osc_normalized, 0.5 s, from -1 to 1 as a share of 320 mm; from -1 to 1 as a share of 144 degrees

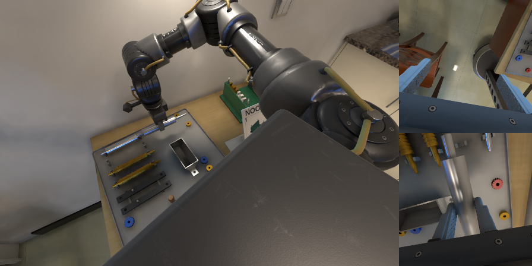R 520 -204 119, 1 -1 -100, 98 -19 1, 30. L 421 400 396, 0 0 -100, -17 -98 0, 110. Base. Head -42 56. Camera 104 -47 673, 42 -37 -83, -67 -74 0

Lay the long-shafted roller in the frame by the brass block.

[-0.097, -0.411, 0.130, -0.001, -0.001, -0.009, 0.99, 0.000, -0.001, 0.000, 0.000, 0.000, 0.000, -1.00, 0.000, 0.000, 0.000, 0.000, 0.000]
